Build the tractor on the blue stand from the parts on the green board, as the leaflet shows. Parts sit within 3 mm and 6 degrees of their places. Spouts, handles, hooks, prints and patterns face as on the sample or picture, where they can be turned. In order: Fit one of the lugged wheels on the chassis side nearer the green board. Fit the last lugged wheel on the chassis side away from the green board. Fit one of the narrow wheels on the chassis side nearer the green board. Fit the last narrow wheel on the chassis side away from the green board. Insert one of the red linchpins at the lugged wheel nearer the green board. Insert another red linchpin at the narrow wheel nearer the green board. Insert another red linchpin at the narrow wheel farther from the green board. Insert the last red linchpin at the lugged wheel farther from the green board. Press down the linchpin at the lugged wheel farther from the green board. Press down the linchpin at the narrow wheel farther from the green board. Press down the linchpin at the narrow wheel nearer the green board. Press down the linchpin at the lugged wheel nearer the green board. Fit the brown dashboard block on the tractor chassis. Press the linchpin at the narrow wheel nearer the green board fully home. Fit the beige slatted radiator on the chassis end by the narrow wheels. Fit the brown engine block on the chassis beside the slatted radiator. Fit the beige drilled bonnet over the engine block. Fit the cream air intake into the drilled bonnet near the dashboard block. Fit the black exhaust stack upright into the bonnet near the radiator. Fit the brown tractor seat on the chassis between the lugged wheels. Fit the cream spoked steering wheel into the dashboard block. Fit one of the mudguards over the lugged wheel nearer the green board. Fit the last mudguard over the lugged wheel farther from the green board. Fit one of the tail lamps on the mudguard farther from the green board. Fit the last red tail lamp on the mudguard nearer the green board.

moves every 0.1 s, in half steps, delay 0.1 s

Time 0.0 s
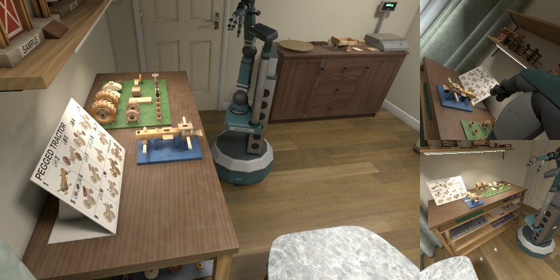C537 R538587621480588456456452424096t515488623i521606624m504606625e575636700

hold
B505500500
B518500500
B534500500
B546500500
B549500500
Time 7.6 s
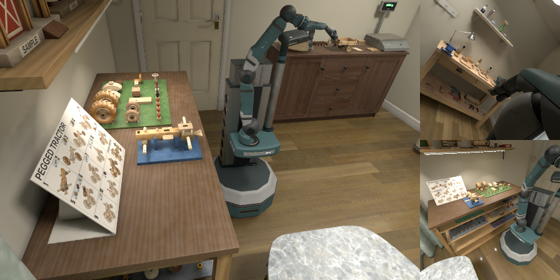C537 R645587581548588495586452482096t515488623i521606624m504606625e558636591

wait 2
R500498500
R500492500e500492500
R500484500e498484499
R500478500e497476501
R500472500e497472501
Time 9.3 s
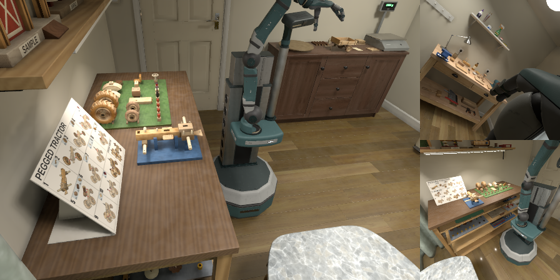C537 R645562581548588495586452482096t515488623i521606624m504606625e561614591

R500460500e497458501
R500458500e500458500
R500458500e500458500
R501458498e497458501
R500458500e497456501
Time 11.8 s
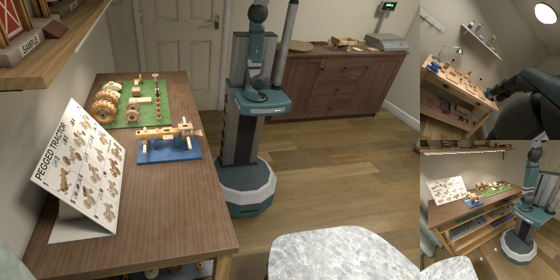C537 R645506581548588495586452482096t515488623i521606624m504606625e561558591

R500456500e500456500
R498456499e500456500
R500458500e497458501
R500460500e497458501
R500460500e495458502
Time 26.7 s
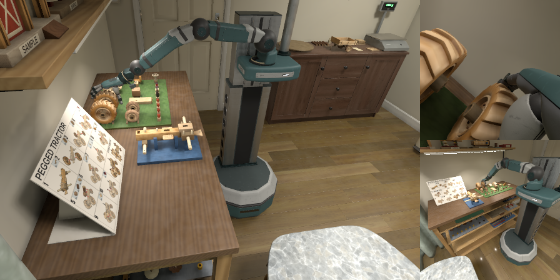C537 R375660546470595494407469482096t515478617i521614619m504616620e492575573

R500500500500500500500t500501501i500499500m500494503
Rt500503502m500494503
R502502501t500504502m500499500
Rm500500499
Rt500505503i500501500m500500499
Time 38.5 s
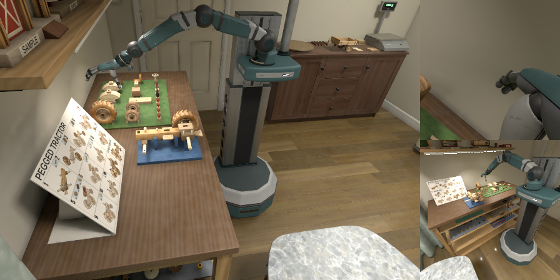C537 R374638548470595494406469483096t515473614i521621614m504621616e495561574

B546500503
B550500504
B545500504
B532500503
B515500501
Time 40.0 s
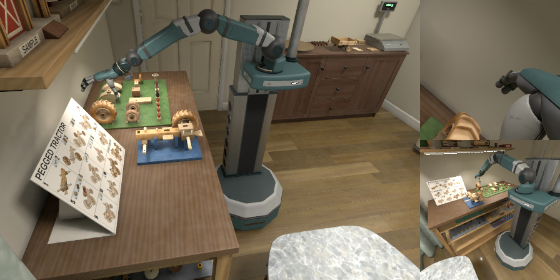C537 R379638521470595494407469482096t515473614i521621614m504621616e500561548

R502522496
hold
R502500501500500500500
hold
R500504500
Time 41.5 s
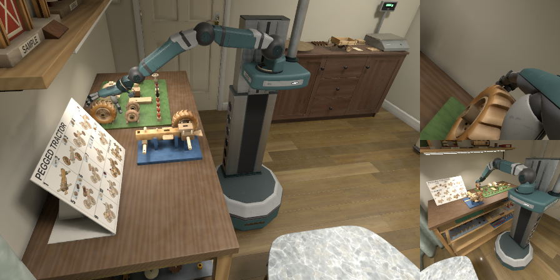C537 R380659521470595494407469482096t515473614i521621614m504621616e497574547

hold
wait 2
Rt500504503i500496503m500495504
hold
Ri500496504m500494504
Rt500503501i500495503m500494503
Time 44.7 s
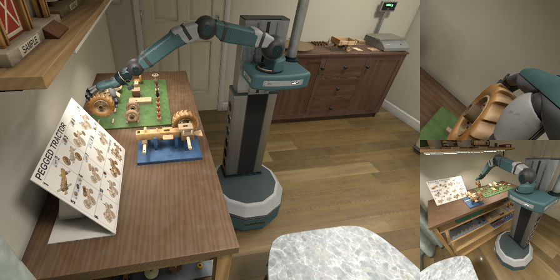C537 R380648521470595494407469482096t515486622i521612620m504613621e499566548

hold
R501470498
R506442497498500499500
R518418487498500495500
R536412474497500489500
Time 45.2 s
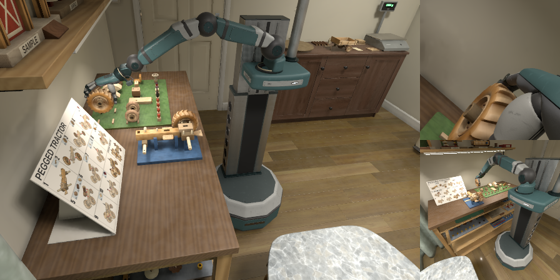C537 R380642520470595494406469482096t515486622i521613620m504613621e500562548

R557424456495498484500
R575450442493498478500
R586474435493498474500
R587490433493500474500
R591498430495498475500
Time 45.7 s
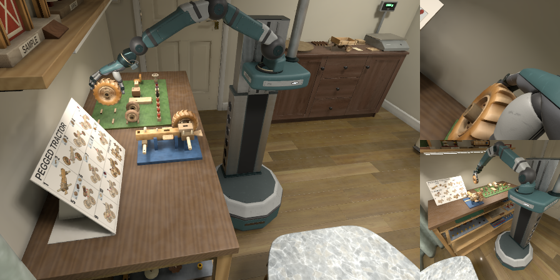C537 R396627509485598489403483483096t515486622i521613620m504613621e509545544

R592500428496498473500
R592498428499498472500t499534503i500477506m500485503
R590500428499498472500
R590500428500498475500
R590500428501498476500
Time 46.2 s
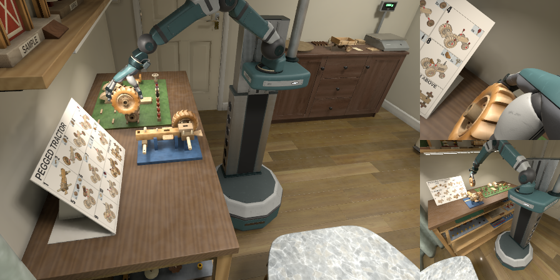C537 R420627491508599486402505482096t514487622i521613620m504614621e518536537

R591498426502498474500
R593500427504498475500
R590500428506498476500t501533503
R590498428506498476500
R591500426508498477500
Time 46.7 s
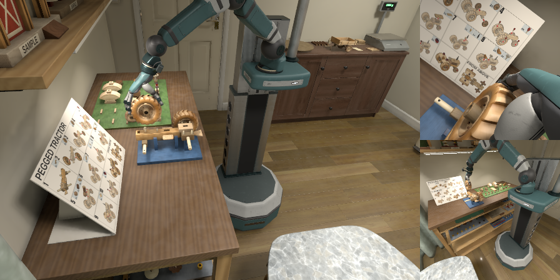C537 R444627473529595489406527480096t514487622i521613620m504614621e524533530

R591500426509496478500
R591500426511496479500
R590500428512496481500
R590502428512496481500t502533504i499476506
R588508431514496482500
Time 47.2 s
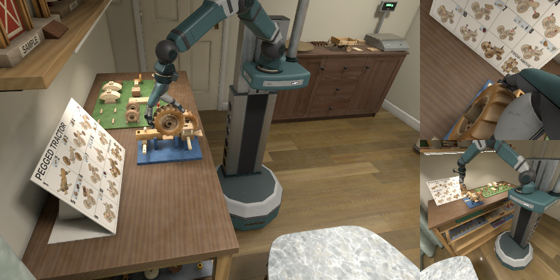C537 R469627454547588498413546481096t514487622i521613620m504614621e530535519

R577524439513498484500
R562542451511498488500
R539558469508498493500
R520566483
R507566495
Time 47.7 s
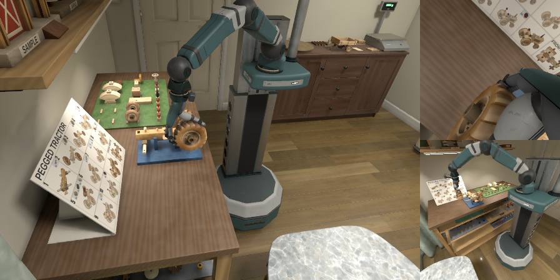C537 R487635440558581509420558485096t515485621i521612620m504612622e533544508

R503564499500500500500
R500560500
R500556500
R499544502
R499528502
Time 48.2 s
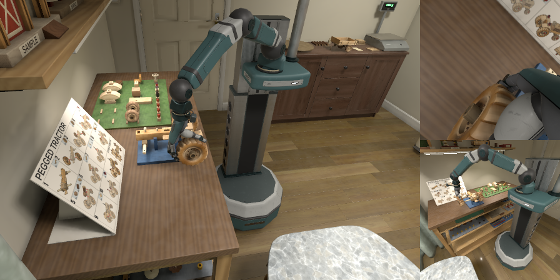C537 R488652440558581509421559485096t515485621i521612620m504612622e530552504

hold
R500502500
hold
hold
R496498507
R495496513500502500500
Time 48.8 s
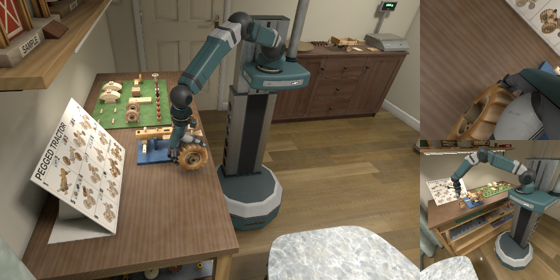C537 R488656440558581509420559485096t515485621i521612620m504612622e530554503

R494496515
R497498514
R497500514
R497498514
hold
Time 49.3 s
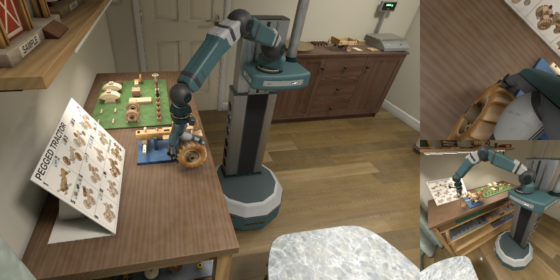C537 R487656443558581508420559485096t515485621i521612620m504612622e529552505

hold
hold
R497498514
R495498531
R494498542
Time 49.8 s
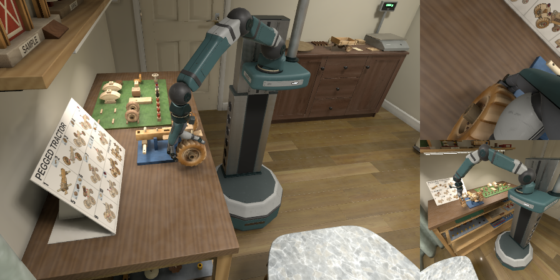C537 R487656445558581509420559486096t515485621i521612620m504612622e529551506

R492498545
R492498545
R492498545500500500500
R494498537
R494498529
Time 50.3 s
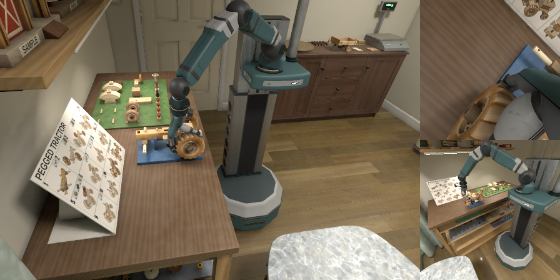C537 R485656457558581508420558486096t515485621i521612620m504612622e528545511

R497498514
hold
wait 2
R500500500t500517503i499489503m500493501
R500500500499500502500t499500500i500500501m500500501
Rt500498499i500502499m500502499
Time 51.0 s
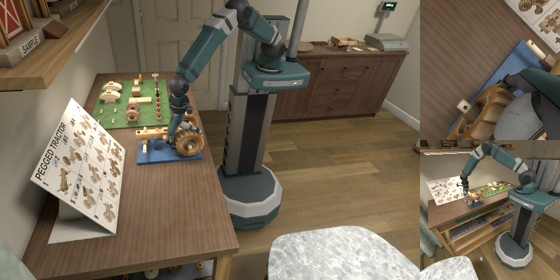C537 R484656460558581509420558486096t515485621i521612620m504612622e527543513

R500498500500500500500t500496497i500504497m500504497
Rt500493496i500509493m500509493
Rt503488493i500509493
Rt501492495i500504497m500504497
Rt498496497
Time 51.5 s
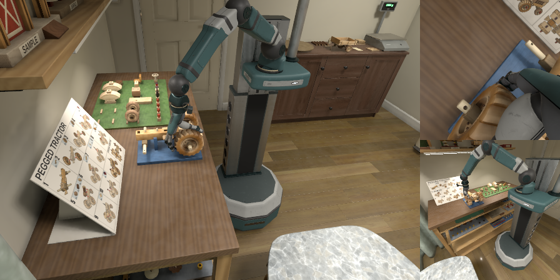C537 R484655460557581508420558485096t515476617i521621614m504621616e528543513

R493490501t499500499
R479472498500502500500i500499501
R466454496500504500500
R462446496500504500500
R462438500499504502500
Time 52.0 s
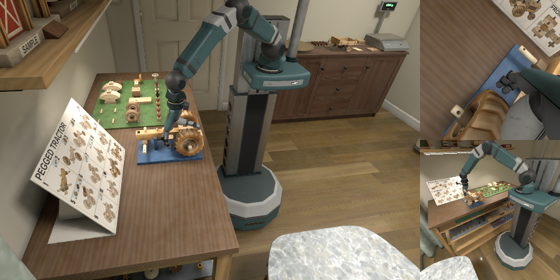C537 R480650460558581507420558487096t515473614i521621614m504622616e527543514

R461430514498504504500
R454440537494502508500
R440464563491500513500
R426484581489500517500
R423494586491500518500
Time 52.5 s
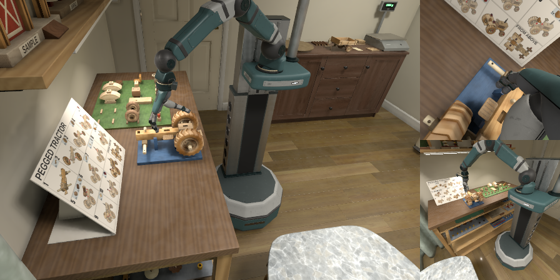C537 R467636467553585503416553486096t514473614i521621615m504622616e526537522

R423498586492500520500
R424498584493500521500
R423498586495500522500
R423498586495500522500
R423500586497500523500
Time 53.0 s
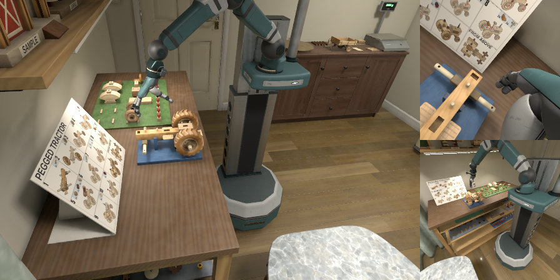C537 R447635488537593496408535483096t514473614i521621615m504622616e522533534

R423500586500498522500
R423500586501498523500
R423500586503498524500
R426500585503498524500
R427500584504500522500
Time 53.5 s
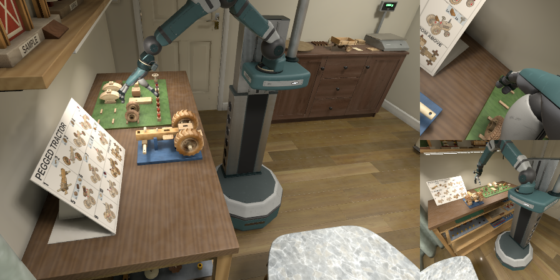C537 R426635510517599496403516482096t514473614i521621615m504622616e517534544

R437500573505500521500
R450500557504498518500
R469500538503498511500
R486498518502500505500
hold
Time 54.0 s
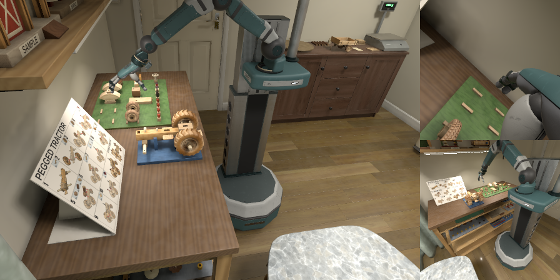C537 R411635526501600500402501481096t514473614i521621615m504622616e512538550

hold
hold
B495500500
B483500500
B468500499
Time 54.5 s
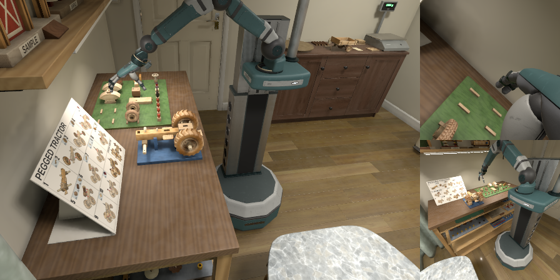C537 R410635527500600500402500481096t514473614i521621615m504622616e512538551

R499500506 B459500499
B460500499
B472500499
B488500499
hold
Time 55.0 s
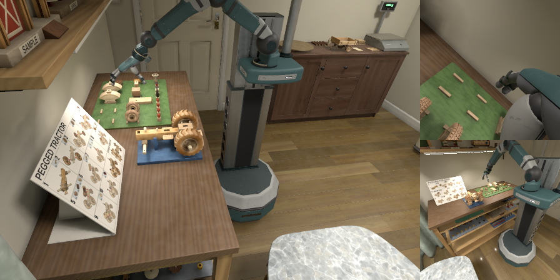C537 R406635546500600500402500482096t514473614i521621615m504622616e509538568

hold
hold
hold
hold
hold
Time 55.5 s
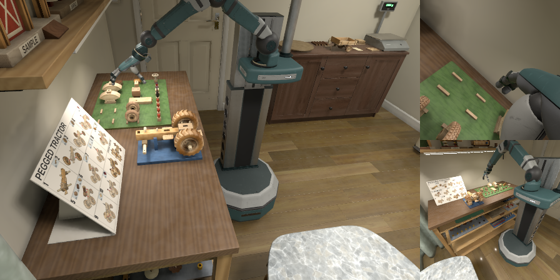C537 R406635546500600500402500482096t514473614i521621615m504622616e509538569

hold
hold
hold
Rt501502501i501497502m500498501
Rt503506505i502492506m501494504
Rt498512507i502488508m502489507
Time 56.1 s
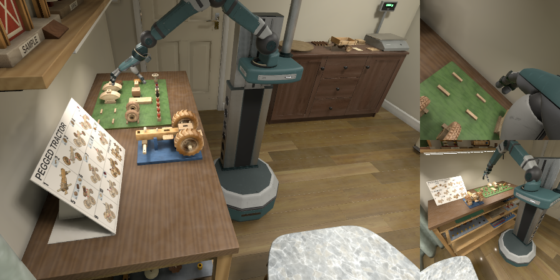C537 R407635546500600500402500482096t514473614i521620615m504621616e509538569

Rt498513507i502488507m502488508
Rt501509505m501490506
hold
Rt501502501i500499501
hold
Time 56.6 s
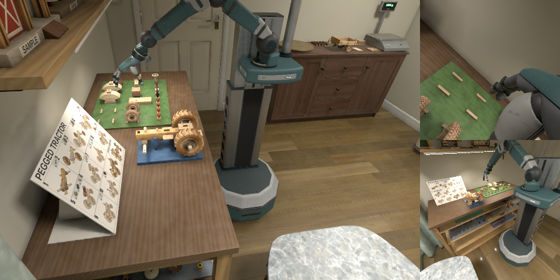C537 R407635546500600500402500482096t516487623i524606624m506607625e509538569

Rt499500500
hold
R500504500t500507501i500495501m500495500
R501524498t500505501
R501548498t500506501i500494501m500495500
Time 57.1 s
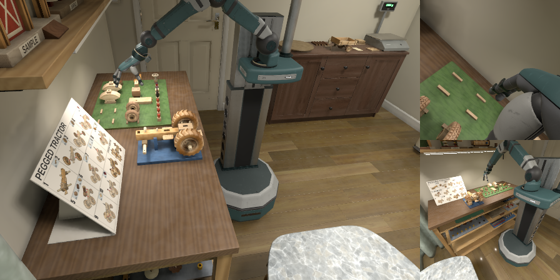C537 R407636546500600500402500482096t515489623i524605625m506605625e509538569

R502568496i500498501m501500500
R501572498t500509501i500496501m500497500
R501562498t500501500i500498500m500497500
R501544498t500507501i500497500m500496500
R501524498t500497500i500501499m500499500
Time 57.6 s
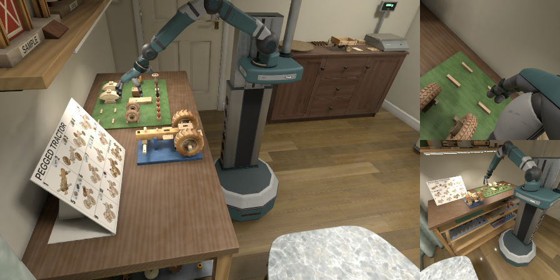C537 R407651545500600500402500481085t515499625i524597626m506599625e504546568

hold
hold
hold
R502520501
R501540503
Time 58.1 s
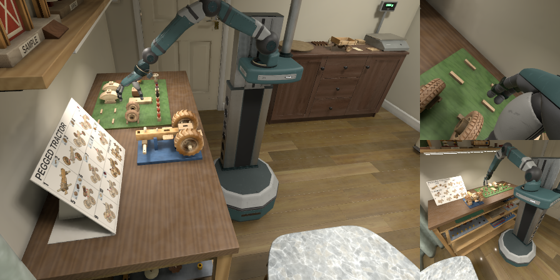C537 R407654545500600500402500481087t515496625i524598625m506598625e503547567

R501550503
R500546500
R500538500
R500528500
R500516500
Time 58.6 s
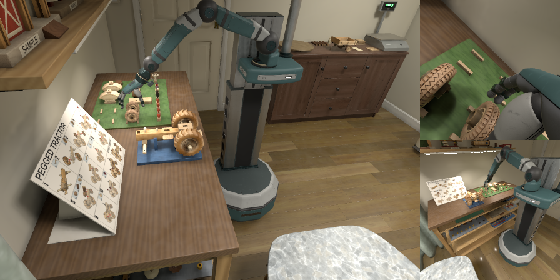C537 R407665545500600500402500481088t515496625i524598625m506598625e499554567

hold
hold
hold
Rt500504500i500494500m500495500
hold
Ri500495500m500495500
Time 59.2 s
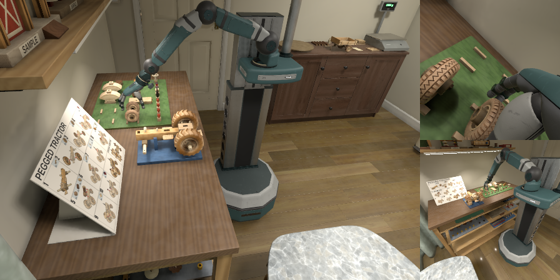C537 R407667545500600500402500481085t515496625i524597625m506597625e499556567

Rt500503499i500495500m500495500
Ri500494500m500495500
Rt500504500i500495500m500495500
Rt500506500i500495500m500495500
Rt500506500i500495500m500495500
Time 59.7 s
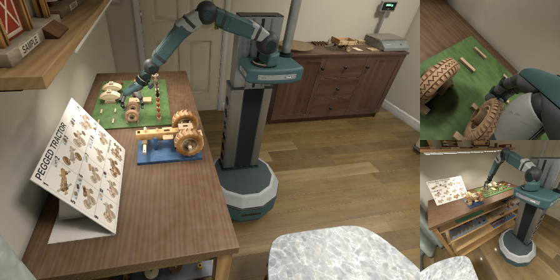C537 R407667545500600500402500481071t515502624i524588625m506589625e499555567

Rt500505500i500499500m500495500
Rt500502500i500498500m500499500
Rt500509500i500495500m500497499
Rt500515500i500492500m500493499
Rt501516500i499491500m500492499
Rt501517499i499490500m500491499
R500490500
R500476500
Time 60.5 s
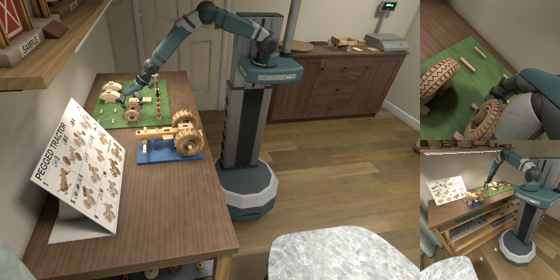C537 R407667545500600500402500481063t515507625i524585625m506585625e499555567

R504458502502498496500
R506446505502500492500
R511444513504500484500
R522452523505500473500
R528462528507502465500
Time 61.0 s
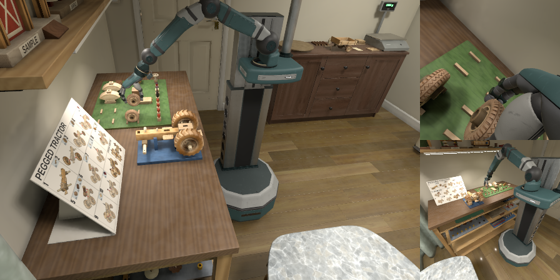C537 R409656547508600502402509481063t515507624i524585626m506585625e502549568

R530470529507502461500
R530474529507502461500
R529476531506500463500
R526480527506500467500
R521486520504500475500
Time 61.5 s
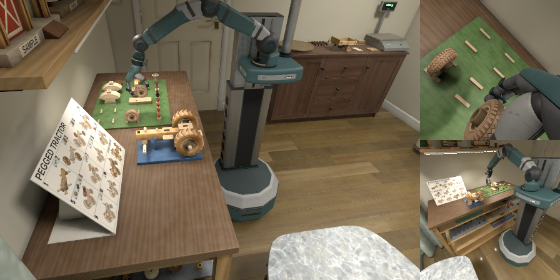C537 R418648555540591508410541484063t515507624i524585626m506585625e502549570

R511490513502502483500
R506496505
hold
R500500500
hold
B503500500
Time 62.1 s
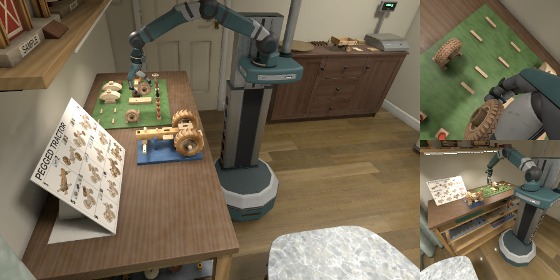C537 R421646557549587509415550485063t515507624i524585626m506585625e500551571

B513500500
B526500500
B539500500
B550500500
B559500501
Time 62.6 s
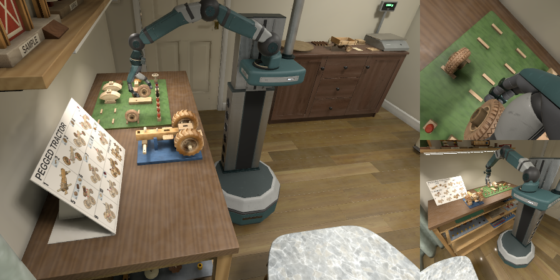C537 R422646548549587509415550485063t515507624i524585626m506585625e502552562

B563500501
B565500501
B561500500
B556500500
B548500500
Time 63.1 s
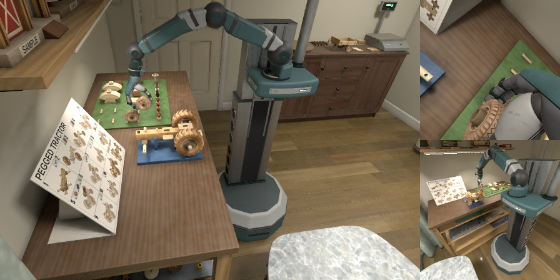C537 R429646516549587509415550485063t515507624i524585626m506585625e508551530

B537500500
B524500500
hold
hold
hold
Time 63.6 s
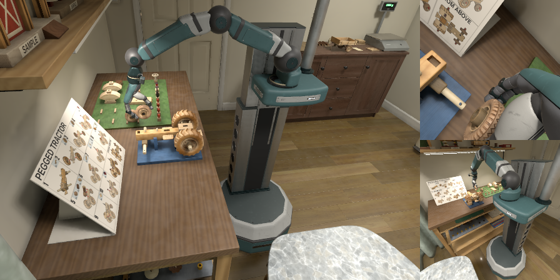C537 R432646499549587509415550485063t515507624i524585626m506585625e511551513

hold
hold
hold
hold
R500520500
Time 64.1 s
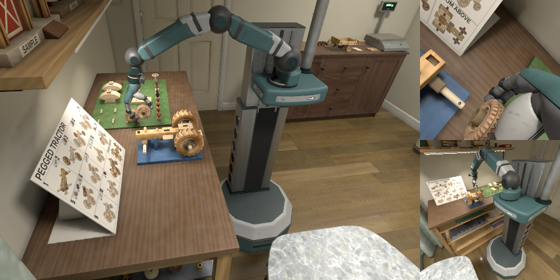C537 R432646500549587509415550485063t515507624i524585626m506585625e511551514

R500540500
R499554502501500498500
R498556504
R499552502
R500544500500502500500
